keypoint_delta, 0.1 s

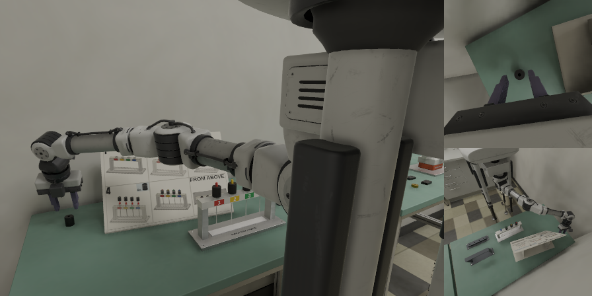R -484 379 775, -11 94 34, 96 1 29, 42. Base. Camera 449, 0 24 97, 100 -1 0

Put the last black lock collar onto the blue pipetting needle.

R501500501500500501500501500
